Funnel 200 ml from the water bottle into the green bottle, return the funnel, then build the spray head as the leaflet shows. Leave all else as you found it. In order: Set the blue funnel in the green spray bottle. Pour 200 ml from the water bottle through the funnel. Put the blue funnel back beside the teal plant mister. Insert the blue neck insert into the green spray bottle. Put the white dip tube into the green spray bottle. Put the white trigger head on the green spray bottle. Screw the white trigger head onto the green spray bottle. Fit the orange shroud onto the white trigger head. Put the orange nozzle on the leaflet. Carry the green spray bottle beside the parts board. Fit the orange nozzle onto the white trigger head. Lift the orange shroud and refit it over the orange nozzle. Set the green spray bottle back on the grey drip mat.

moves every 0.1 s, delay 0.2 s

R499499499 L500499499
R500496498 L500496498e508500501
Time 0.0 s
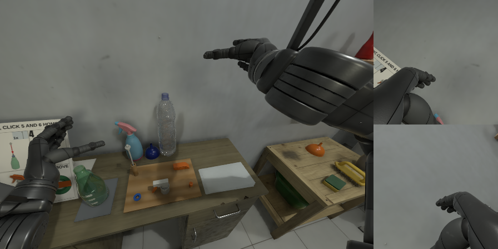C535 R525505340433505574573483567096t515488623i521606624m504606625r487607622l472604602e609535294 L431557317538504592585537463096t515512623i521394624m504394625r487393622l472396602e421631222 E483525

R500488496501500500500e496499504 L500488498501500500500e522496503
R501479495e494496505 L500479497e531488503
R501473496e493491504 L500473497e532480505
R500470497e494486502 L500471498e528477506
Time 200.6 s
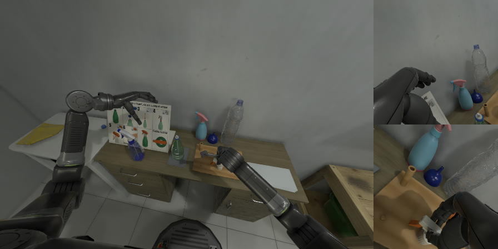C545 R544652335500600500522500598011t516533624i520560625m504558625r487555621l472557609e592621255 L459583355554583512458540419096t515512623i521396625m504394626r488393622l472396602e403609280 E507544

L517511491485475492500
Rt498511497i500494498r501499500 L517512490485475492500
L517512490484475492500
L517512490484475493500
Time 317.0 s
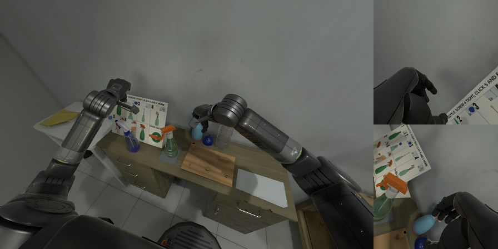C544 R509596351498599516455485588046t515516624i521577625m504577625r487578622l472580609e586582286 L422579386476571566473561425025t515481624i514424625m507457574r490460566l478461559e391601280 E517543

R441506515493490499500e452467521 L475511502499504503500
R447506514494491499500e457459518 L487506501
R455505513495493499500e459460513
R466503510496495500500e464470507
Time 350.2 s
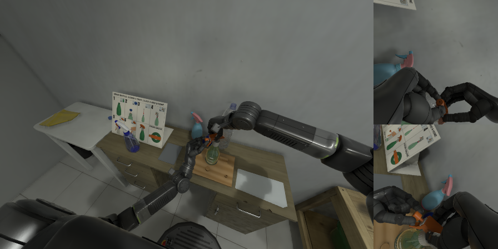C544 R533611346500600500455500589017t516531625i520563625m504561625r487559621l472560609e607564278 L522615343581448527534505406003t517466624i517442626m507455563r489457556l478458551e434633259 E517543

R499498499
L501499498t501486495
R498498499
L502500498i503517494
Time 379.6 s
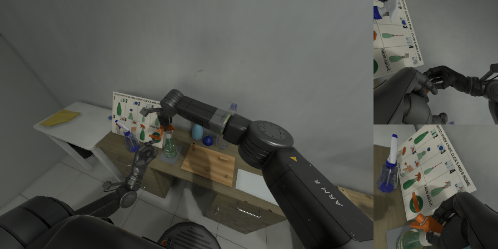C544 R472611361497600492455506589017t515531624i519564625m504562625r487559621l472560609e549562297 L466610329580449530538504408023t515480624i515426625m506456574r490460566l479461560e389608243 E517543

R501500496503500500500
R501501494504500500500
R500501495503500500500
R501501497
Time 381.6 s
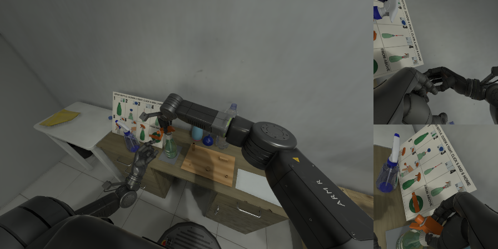C544 R472613360497600496455502589022t515528625i519566625m504564625r487561622l472561609e552563297 L466610330580448530538505408023t515480624i515426625m506456574r490460566l479461560e389608243 E517543

Rt500486500i501512500m500512500r500515500l500513501
Rt500480500i501516500m500516500r501514500l499517500
Rt500488500i501511500r500513500l501512500
Rt500496500i501504500m500507500r500508500l501508499
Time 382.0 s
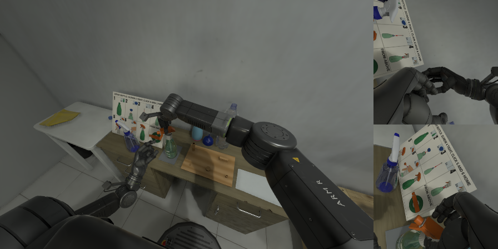C544 R472613360497600496455502589043t515517624i520576626m504574625r487574622l472573610e552563297 L466610330580448530538505408023t515480624i515426625m506456574r490460566l479461560e389608243 E517543

Ri501500500l501505500
hold
Rl500502500
hold
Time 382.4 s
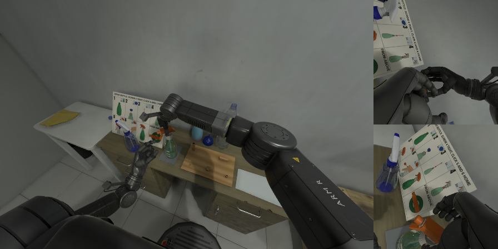C544 R472613360497600496455502589059t515510624i521583626m504583625r487584622l473585609e552563297 L466610330580449530538505408023t515480624i515426625m506456574r490460566l479461560e389608243 E517543

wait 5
R501493499
R501481499
R507469498502501500500
R519462494504503500500
R533465489506505501500e541477500
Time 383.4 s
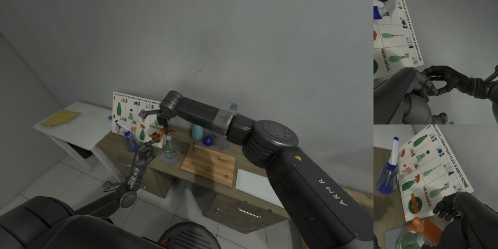C544 R473606359497600497455501589058t515510624i521583626m504583625r487584622l473586609e553560297 L466610330580448530538504408023t515480624i515426625m506456574r490460566l479461560e389608243 E517543

R547479484509507502500e556483496
R556491480511508503500e562493491
R558497479511509503500e563502485
R558496479511509502500e558504481
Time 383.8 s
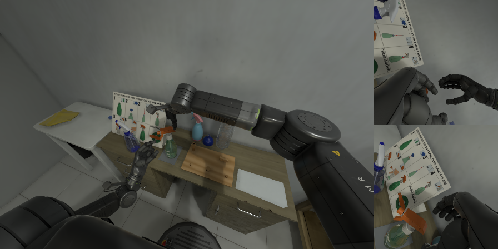C544 R489597354495599510464489592058t515510624i521583626m504583625r487584622l473586609e574554296 L466610329580449530538505408023t515480624i515426625m506456574r490460566l479461560e389608243 E517543

R557497480511509502500e552507478
R556498480511509502500e551507474
R555499481510509502500e547508472
R551499482509508502500e542508471
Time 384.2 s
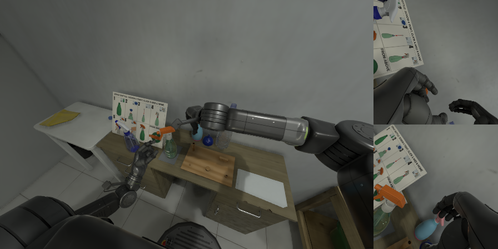C544 R512595347494596527476472593058t515510624i521583626m504583625r487584622l473586609e597557287 L465610330580449530538505408023t515480624i515426625m506456574r490460566l479461560e389608243 E517543

R545498484508507502500e535508472
R536498487507506501500e527507476
R528499491505505501500e519505481
R519500494503503500500
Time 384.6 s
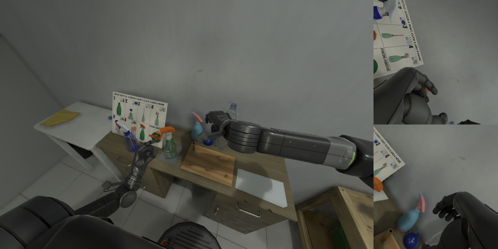C544 R529594341495592539487460591058t515510624i521583626m504583625r487584622l473586609e611560276 L465610330580449530538505408023t515480624i515426625m506456574r490460566l479461560e388608243 E517543

hold
R503500499
R501500500500500500500
hold
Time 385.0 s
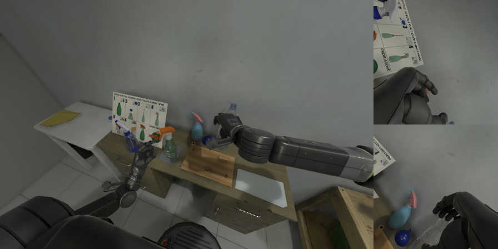C544 R534594339496591542489458590058t515510624i521583626m504583625r487584622l473586609e615560272 L465610330580448530538505408023t515480624i515426625m506456574r490460566l479461560e389608243 E517543

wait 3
R501500501
hold
R501500501
hold
hold
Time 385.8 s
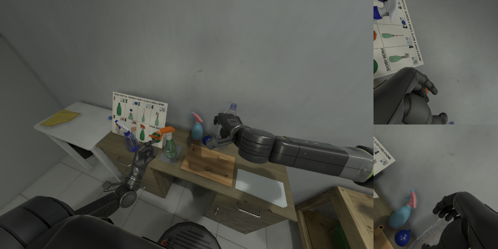C544 R534594340496591542489458590058t515510624i521583626m504583625r487584622l473586609e615561272 L465610330580448530538505408023t515480624i515426625m506456574r490460566l479461560e389608243 E517543

hold
hold
hold
hold
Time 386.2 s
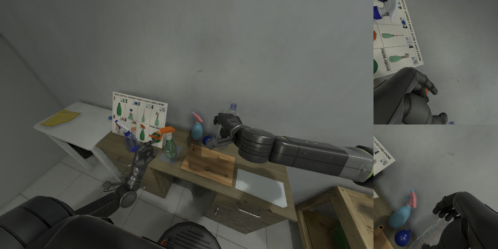C544 R534594340496591542489458590058t515510624i521583626m504583625r487584622l473586609e615561272 L465610330580448530538505408023t515480624i515426625m506456574r490460566l479461560e389608243 E517543

hold
hold
hold
hold
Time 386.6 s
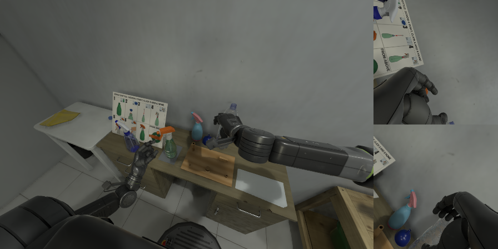C544 R534594340496591542489458590058t515510624i521583626m504583625r487584622l473586609e615561272 L465610330580448530538505408023t515480624i515426625m506456574r490460566l479461560e389608243 E517543

done
